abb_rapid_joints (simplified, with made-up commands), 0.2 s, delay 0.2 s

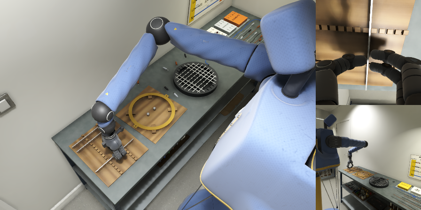R joints 90 -5 -113 93 -67 -2 11, 609 239 55, 0 0 -100, -100 5 0, 6, tips 0 -15 159, 15 13 160, -15 13 160. Torso joints 796. Camera 45 555 1233, 40 -47 -79, -76 -65 0
MoveAbsJ [89.9,-5.1,-113.4,93.3,-66.9,-1.9,10.7], v10, fine, tool0;
g_MoveTo 6.1;
Set_thumb [0.0,-15.2,158.8];
Set_index [15.2,13.4,160.4];
Set_middle [-15.2,13.3,160.2];
Set_torso [795.5];

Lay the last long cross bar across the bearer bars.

MoveAbsJ [88.7,-5.3,-114.2,92.2,-66.2,-2.6,9.5], v80, fine, tool0;
g_MoveTo 6.3;
Set_index [15.2,14.1,160.8];
Set_middle [-15.2,14.1,160.5];
